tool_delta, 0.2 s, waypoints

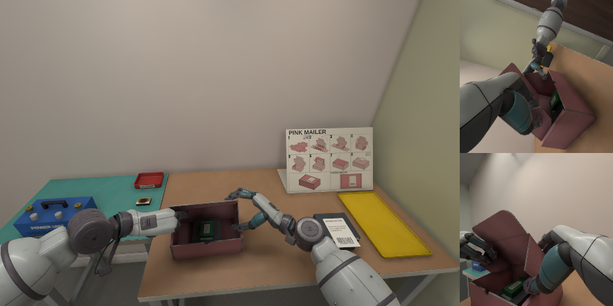R 14 572 508, -88 46 11, -21 -58 78, 73, tips 25 13 154, 30 107 155, 6 107 155. L -174 555 453, 18 73 66, -96 28 -6, 3, tips 20 -39 152, 28 -57 153, 6 -68 152. Base. Head 9 32. Camera 687, 0 53 85, 100 0 0

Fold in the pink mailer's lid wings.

R496497504499500499512t489488498i500499500m500500500 L500500501500500500497t509486497i501511495m500499500 B500500500
